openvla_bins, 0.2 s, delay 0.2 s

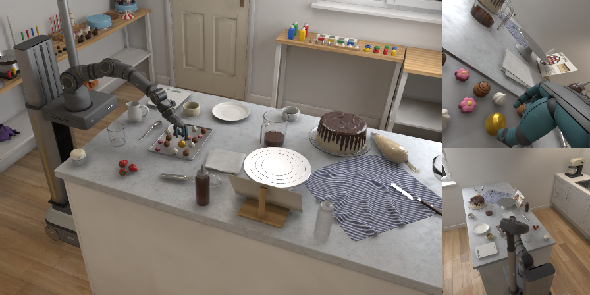R -188 -49 2022, 6 85 52, 77 30 -57, 27, tips 13 12 104, 13 67 105, 5 37 62. Base. Camera 1162, 1 -82 -57

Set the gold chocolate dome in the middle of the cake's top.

128 131 130 128 128 128 86 128 128 128 128 128 128 128 128 128 128 128 128
